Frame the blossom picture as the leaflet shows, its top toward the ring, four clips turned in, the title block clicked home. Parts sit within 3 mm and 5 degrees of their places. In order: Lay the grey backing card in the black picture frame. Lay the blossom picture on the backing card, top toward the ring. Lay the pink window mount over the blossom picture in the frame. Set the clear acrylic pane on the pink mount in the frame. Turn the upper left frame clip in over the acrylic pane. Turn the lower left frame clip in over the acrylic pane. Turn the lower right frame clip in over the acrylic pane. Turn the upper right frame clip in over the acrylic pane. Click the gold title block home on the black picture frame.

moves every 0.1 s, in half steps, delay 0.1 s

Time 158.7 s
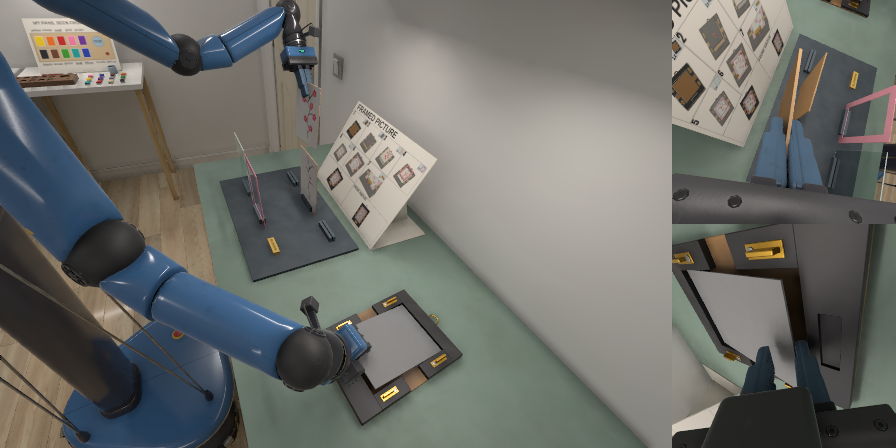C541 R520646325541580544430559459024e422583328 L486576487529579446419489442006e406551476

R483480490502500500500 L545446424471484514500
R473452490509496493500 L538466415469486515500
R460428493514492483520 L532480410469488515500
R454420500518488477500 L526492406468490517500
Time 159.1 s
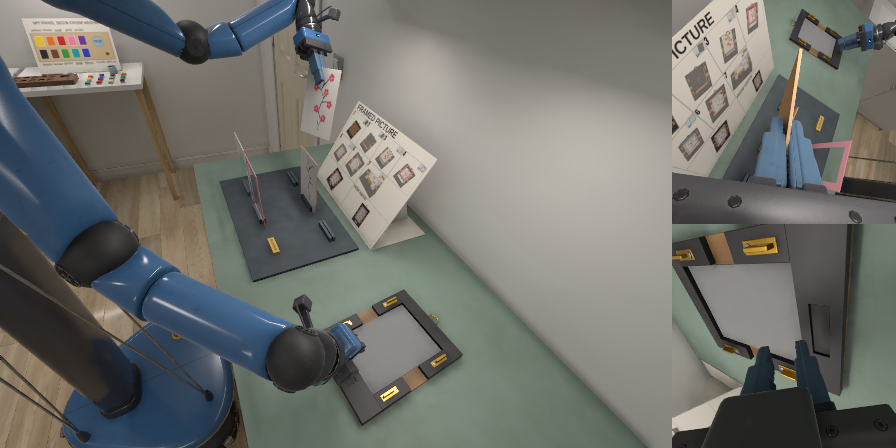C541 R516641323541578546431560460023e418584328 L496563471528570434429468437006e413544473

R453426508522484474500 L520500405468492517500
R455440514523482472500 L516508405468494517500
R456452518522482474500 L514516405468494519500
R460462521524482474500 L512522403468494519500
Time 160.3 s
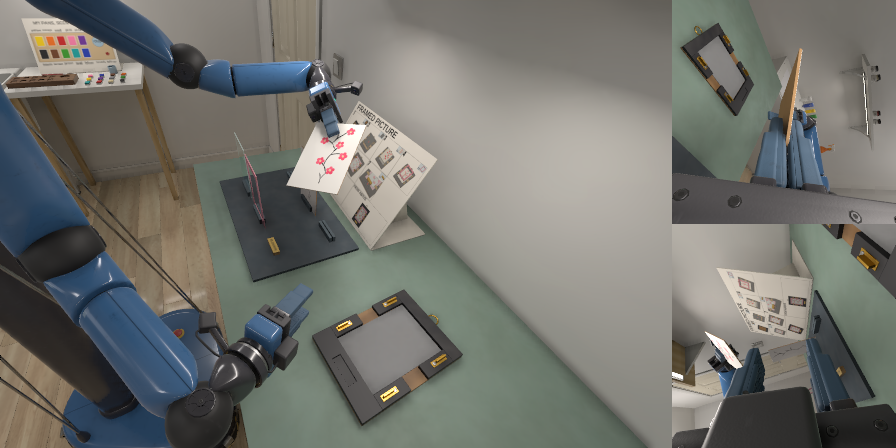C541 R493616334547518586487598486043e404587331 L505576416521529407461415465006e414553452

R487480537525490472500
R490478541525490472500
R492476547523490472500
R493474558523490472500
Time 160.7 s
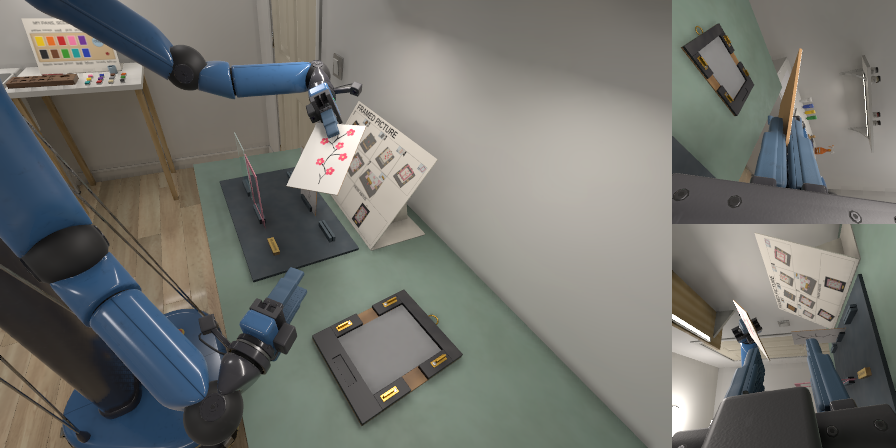C541 R489611343540489591511599507043e405587331 L504576416522529407462415465006e414553451

R494472568523490472500
R493468580523488472500 L500500500498500500500
R494464590520488474500
R498462594516490481500
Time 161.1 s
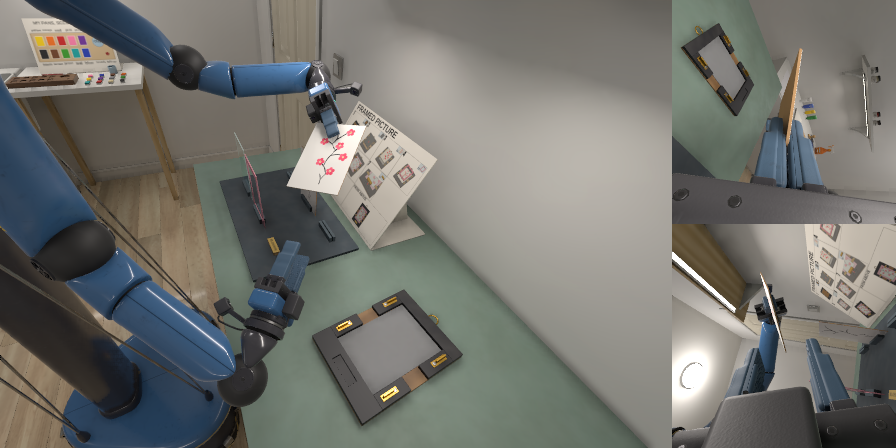C541 R488605358527466590531592525043e407587333 L505576416522529407462415465006e414553451

R500462592511492489500
R505464579505496494500
R509470561
R505482533500500500500
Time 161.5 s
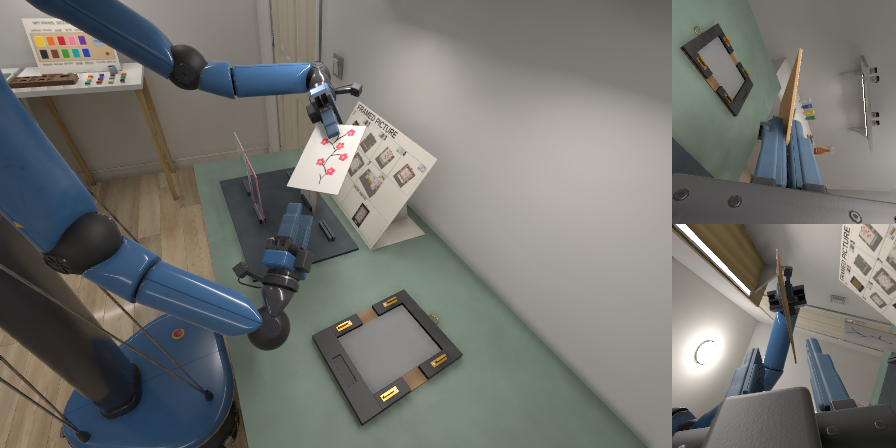C541 R489597377518456588538585535043e407587337 L505576416522528407462414465006e414553451

hold
hold
hold
R500498500
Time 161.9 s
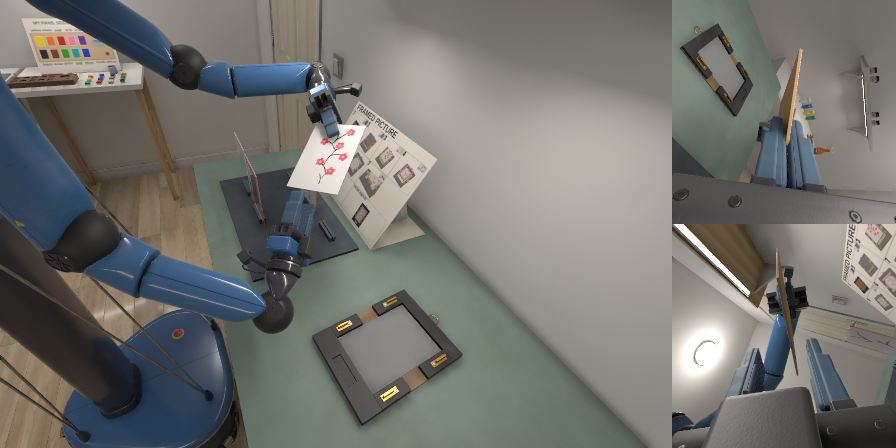C541 R489594381518456588538585535043e406587337 L505576416522528407462414465006e414553451

R503498510500500500482
R508496529
R510492541
R510484543500500498500
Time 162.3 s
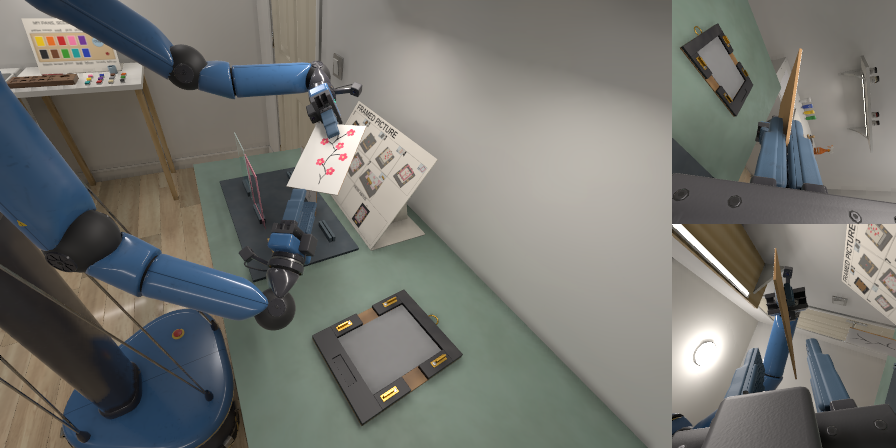C541 R490594383518456588538585535043e407587338 L505576416522528407462414465006e414553451

R507484533
R503492514 L500498500
R498498502
hold
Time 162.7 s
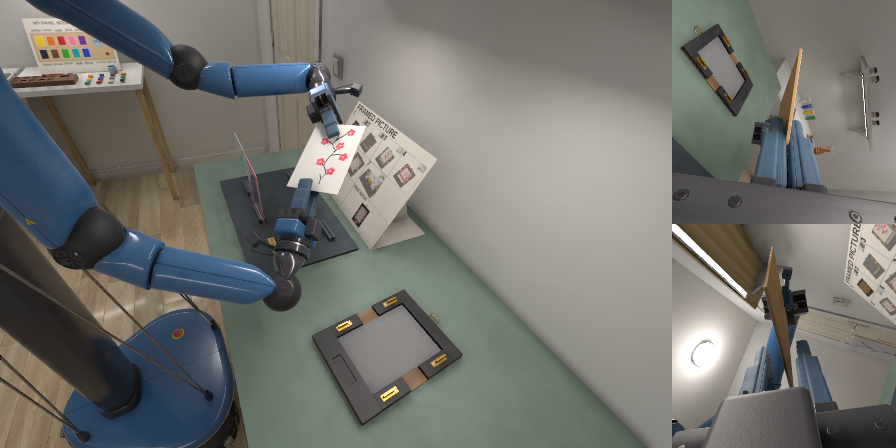C541 R492592391517455588539585536025e408587339 L505576416522528407462414465006e414553452

R500500500500500500474
R500500500
hold
hold
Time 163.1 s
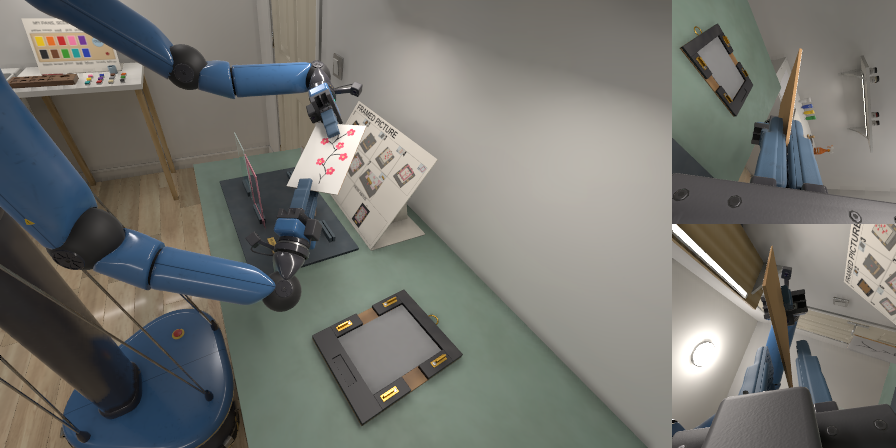C541 R492592391517455588539585536025e408587339 L505576416522528407462414465006e414553451

hold
hold
hold
hold
L498500500500500500518
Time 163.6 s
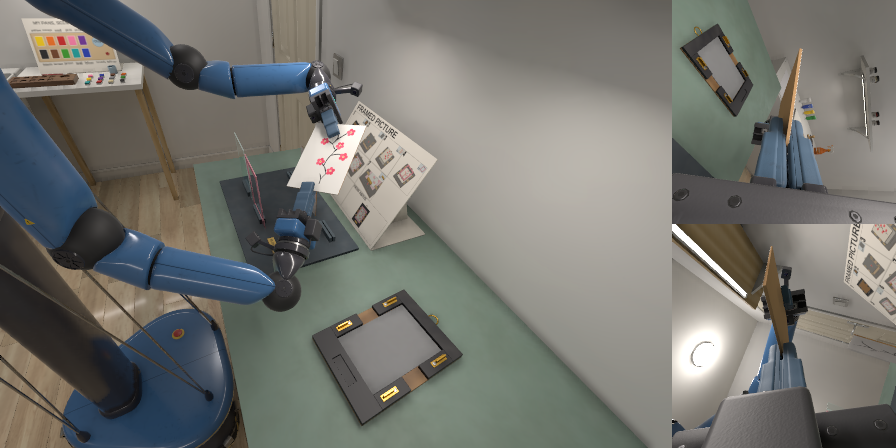C541 R492592391517455588539585536001e407587339 L505576416522528407462414465006e414553451

hold
hold
R500498500
hold
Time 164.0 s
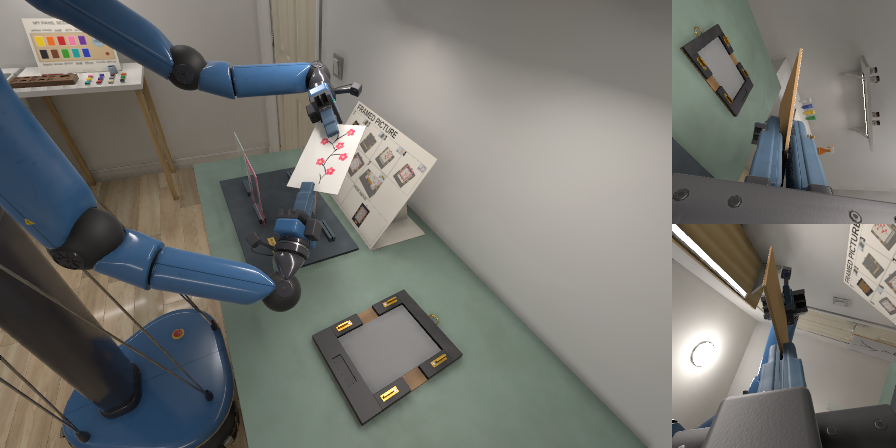C541 R492592391517455588539585535001e407587339 L504576416522528407462415465018e414553451

L500498500
R497504488 L497494514
R495514467500500502500 L491488539
R497520442495504506500 L478482566504500496520
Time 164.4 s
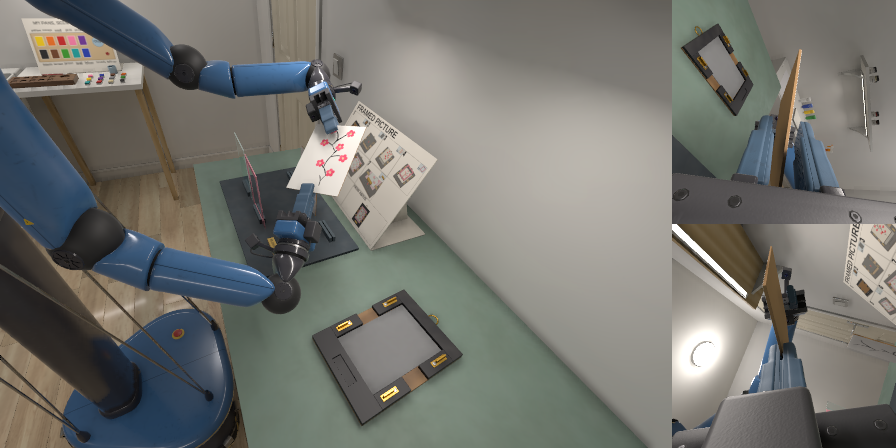C541 R491592389517455588539585536001e407587339 L504575418522528407462414465024e414553452

R503520418491510511500 L464480585509502491500
R506518406486514517500 L448486590515502485500
R508518404484516521500 L438494585522504480500
R510514409484516525500 L436502571526504476500
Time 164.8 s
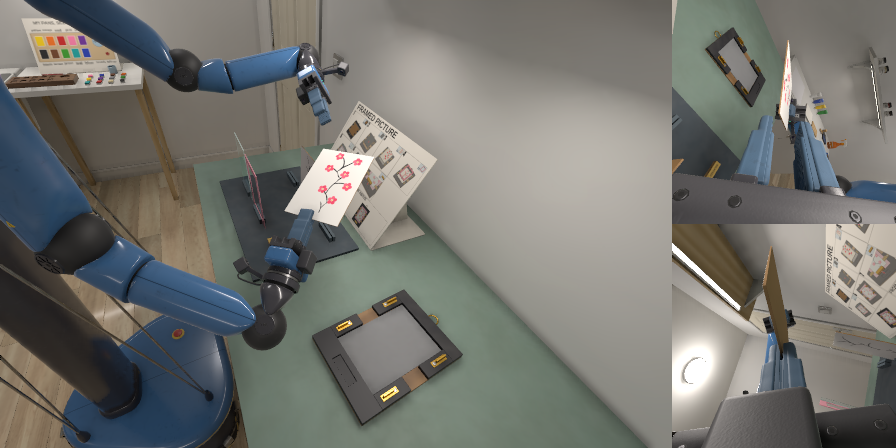C541 R492597371529465589532591525001e404587337 L495572436524535409455422458028e409557459

R511512417484516527500 L437506557528504474500
R517510425482516527500 L440510543528506474500
R520508433482516527500 L445514533528506476500
R521506442482516527500 L448516526528506476500
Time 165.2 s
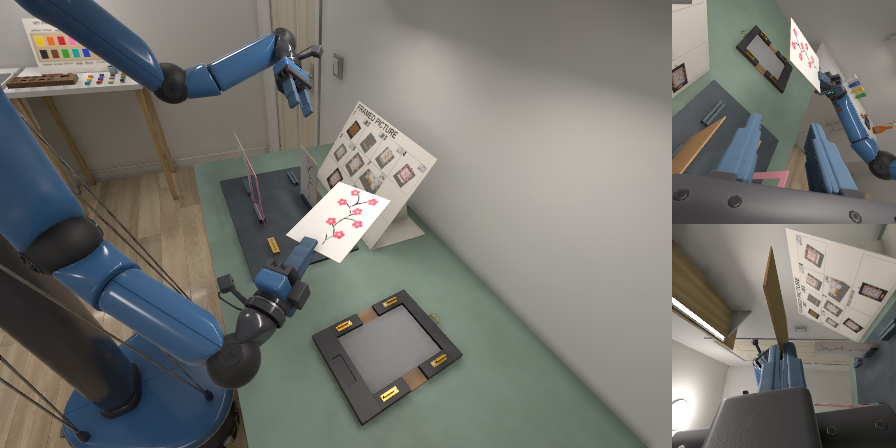C541 R495600353544485588516598509001e400588336 L482574448529548417440442445044e398566461

R525504448480514526500 L448514518528508474500
R530504452480514526500 L449514514528508476500
R534506455482516525500 L449518510528508478500
R538508455482520525500 L447522505528510478500
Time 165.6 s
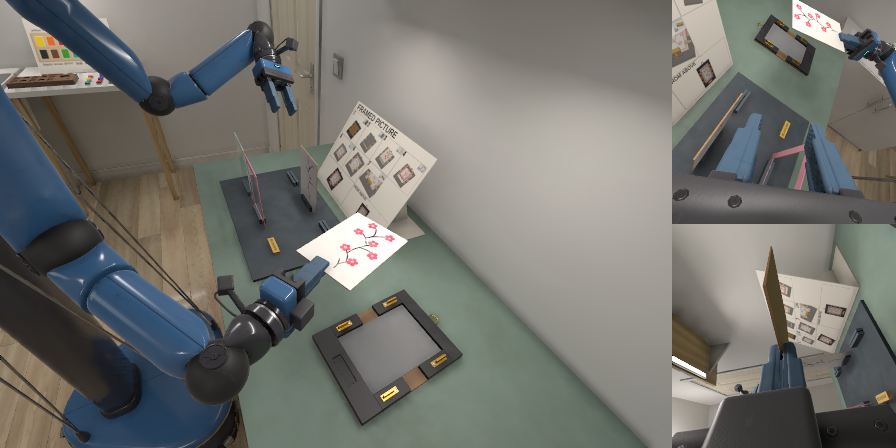C541 R501601342555508583495600494001e401588335 L470577452536559428429467438044e387573459

R540512455482520525500 L446524501530510481500
R544522458482520523500 L444530497530512483500
R548536460482520523500 L443540491531516485500
R549554464482520523500 L441554483531518491500
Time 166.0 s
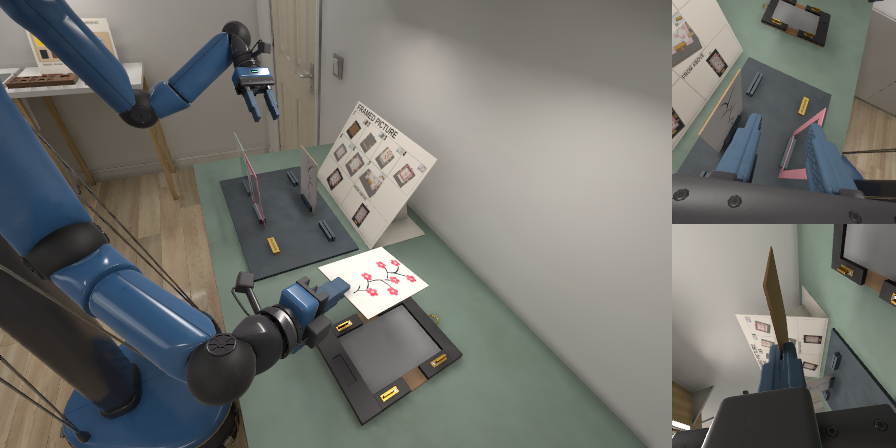C541 R511606332563530572476595482001e405587332 L458583452539569439420493440044e376580453

R549572468482518523500 L440568475529520494500
R542578478486514519500 L450572470524518498500
R529570490491510513500 L473566468516514501500
R514548499495504508500 L490546477508508503500
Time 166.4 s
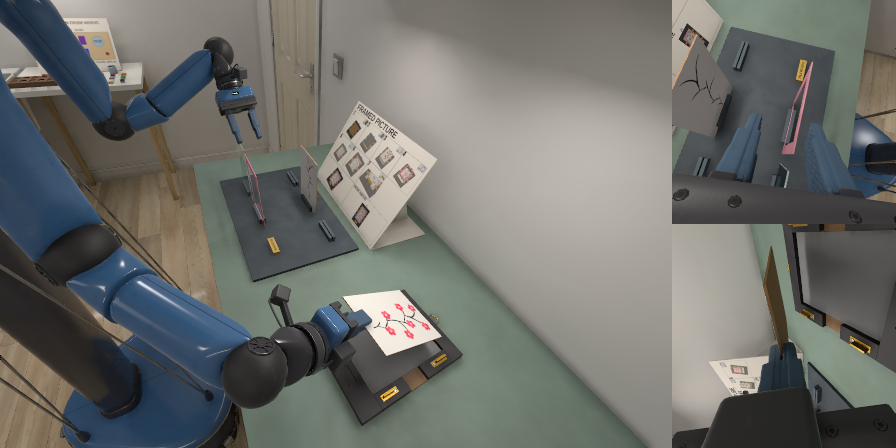C541 R520621326565547560459588476001e411586329 L447598447535579449413507451044e363585444

R504522500 L497522490
R500504500
hold
L498498502
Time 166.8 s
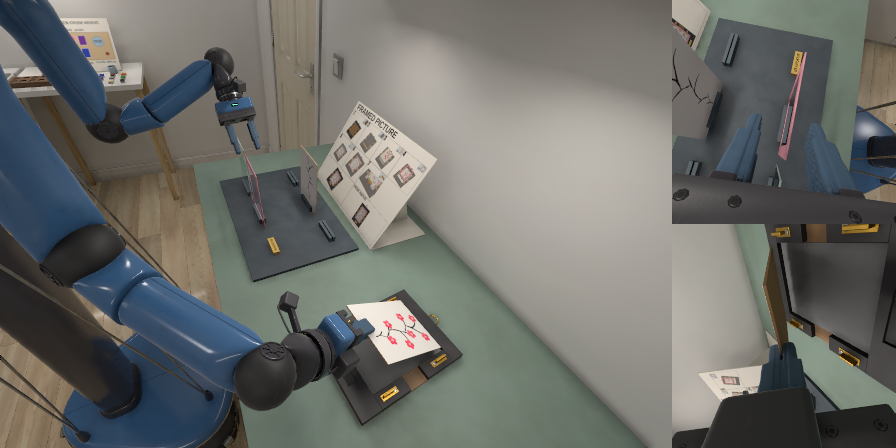C541 R522625326564549559457587475001e414585329 L447602444533580450412507454044e361586442

hold
hold
L500498500
hold
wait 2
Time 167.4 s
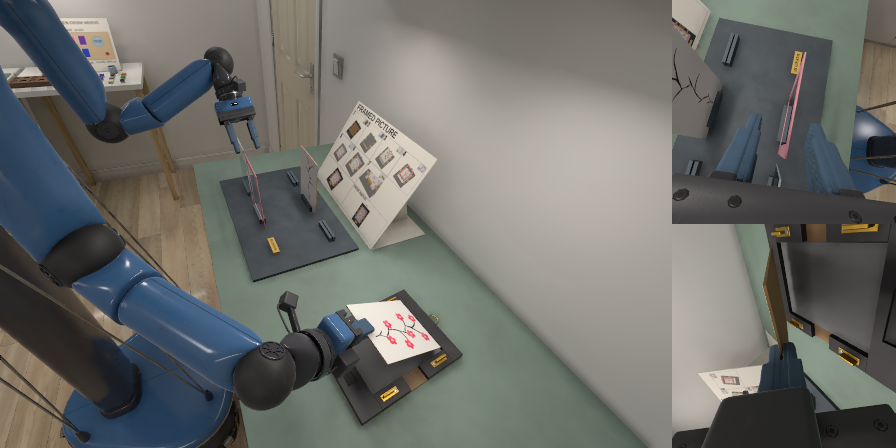C541 R522625326564549559457587475001e413585329 L446602445533580450412507453044e361586442

R508510503494498497500
R514520505490494495500
R512522505
R506518505 L500502498500500502500
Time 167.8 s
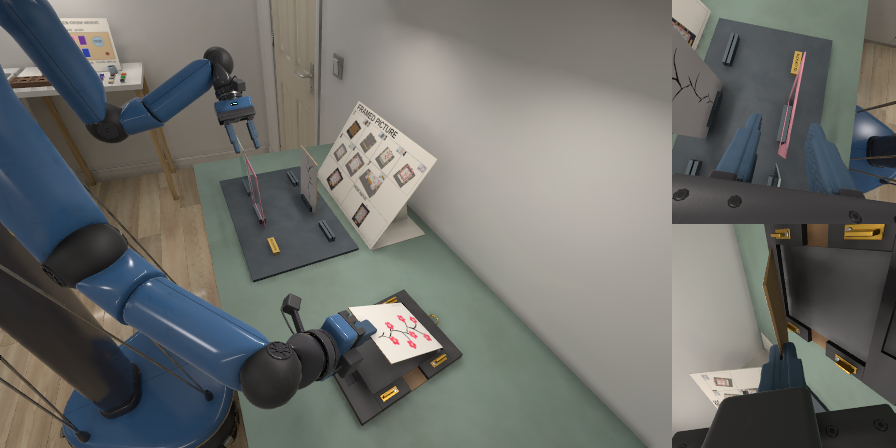C541 R523628327564550558459586470001e415585328 L446602445533580450412507453044e361586442

R500510504 L503516488499504508500
R497502506 L506530480499508512484
R498504504504504502500 L508542473499508510500
R500506502508506505500 L513548469
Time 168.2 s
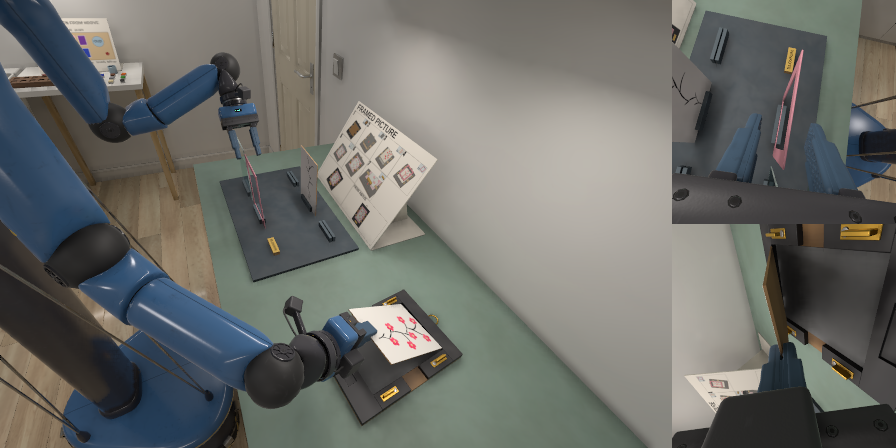C541 R524630328564550558459586471001e416585328 L447607441526582448410501457044e363586442

R504506500 L513546471500502502500
R506504501 L510540475
L505524484
hold
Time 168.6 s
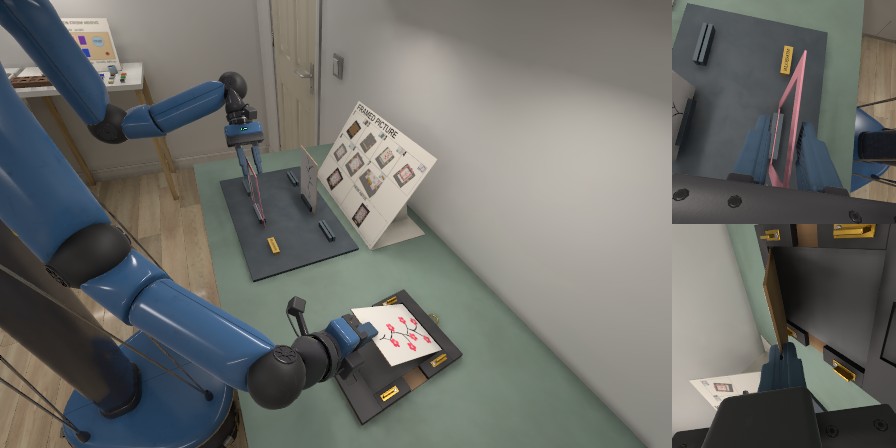C541 R525632328564549558457586474001e416585328 L450616435524582448409500458028e362586441

R500500500
R500500500500500500523 L500498500500498500472
hold
hold
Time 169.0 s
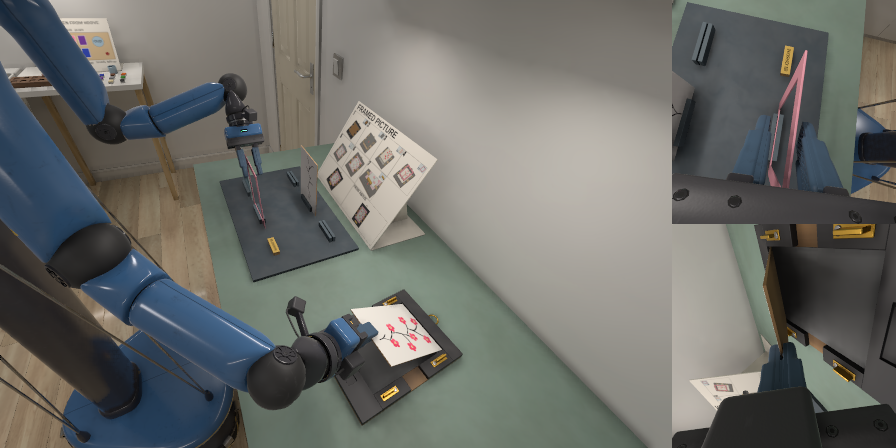C541 R525632328564549558457587475001e416585328 L450616435524582448410500457028e362586440

hold
L500500500
hold
hold
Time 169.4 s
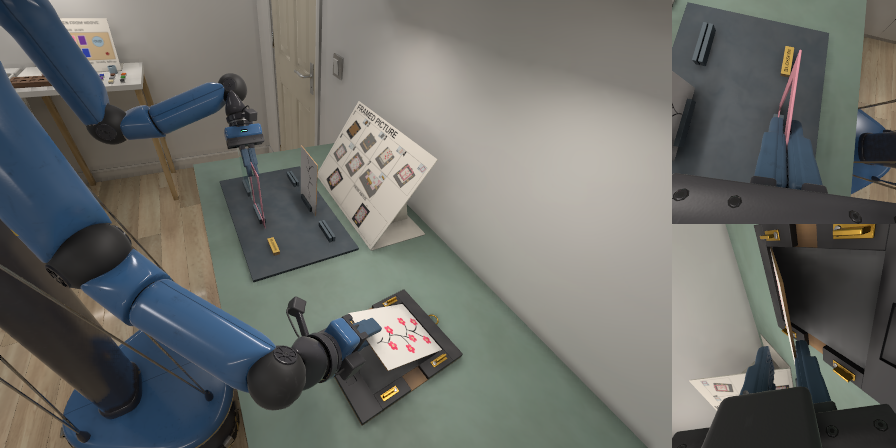C541 R525632328564549558457586474024e416585328 L450616435524582448410500457006e362586440

hold
R498514498495500508500 L500476500
R494528497490500517500 L502450500
R490538495486500525500 L516428497496500500500
R487542493483500529500 L535418493490498501500
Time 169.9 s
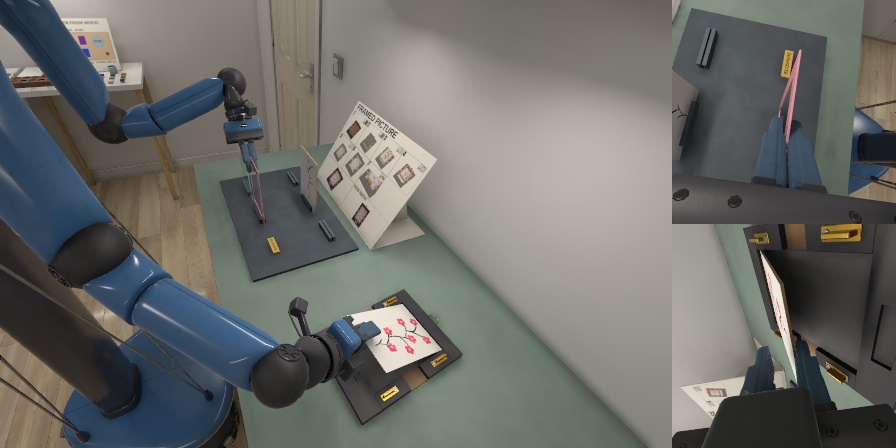C541 R524635328561555557452583471024e417584328 L450611435524582448410500457005e363586441

R485540491481500530500 L551414490486496503500
R485534491481500528500 L562412485482496504500
R489524493486500523500 L566412482479494506500
R490518495491500515500 L564414477475494510500
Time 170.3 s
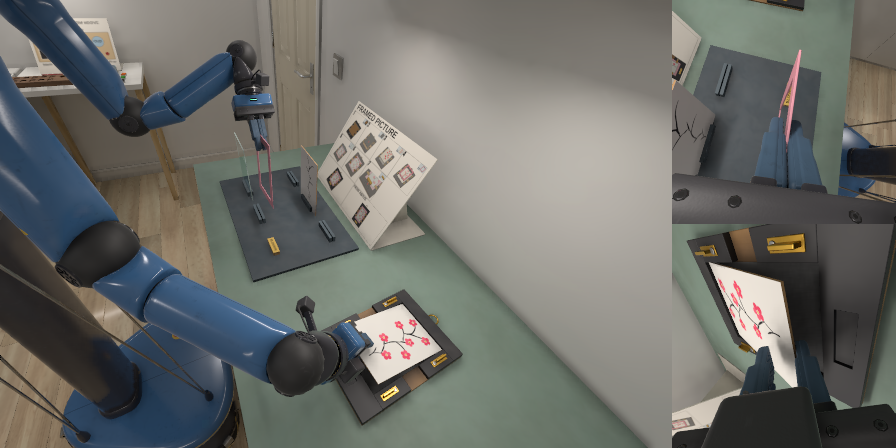C541 R521643326547574548435566462024e421583328 L460593433524577441411494455005e377581445

R490512495495500510500 L563418473471494514500
R490506495497500508500 L559424471471492515500
R489496493498500504500 L553434470470492517500
R487482491 L549444470468494517500
